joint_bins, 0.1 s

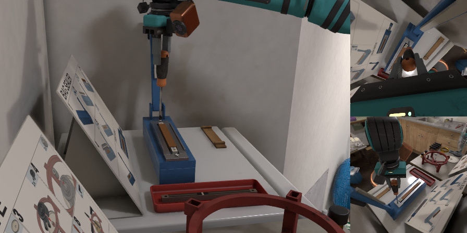R joints 36 14 68 -1 97 -163, 648 -431 255, 0 -3 -100, -80 -59 2, 31. Camera 975 570 429, -33 -89 -31, -94 34 2

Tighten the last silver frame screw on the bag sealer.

128 128 128 128 128 127 50
